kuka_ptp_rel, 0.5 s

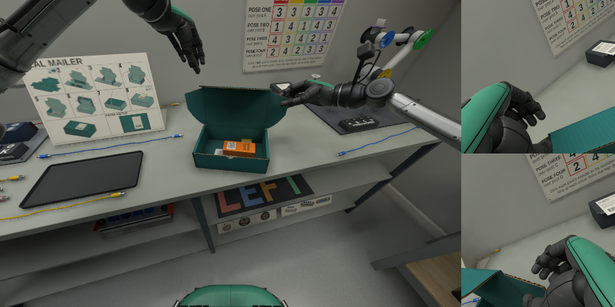R joints 73 62 -60 93 115 -34 35, 625 -167 187, 4 90 -43, 100 -5 1, 29, tips 15 24 124, 21 68 125, 4 68 126, -13 68 122, -27 68 109. L joints 100 37 -61 94 63 -79 53, 620 87 290, 16 -24 -96, -98 5 -18, 28, tips 15 -25 124, 21 -69 126, 3 -68 126, -13 -68 122, -28 -70 110. Torso joints 205. Base. Head 0 36. Camera 162 0 415, 70 0 -71, 0 -100 0

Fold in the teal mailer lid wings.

R: PTP_REL {A1 11.11, A2 -2.36, A3 -6.41, A4 1.47, A5 -20.51, A6 -11.66, A7 11.76}
R: GRIP(28.1)
L: PTP_REL {A1 -13.94, A2 9.56, A3 9.00, A4 -6.00, A5 16.85, A6 11.21, A7 -10.69}
L: GRIP(28.7)
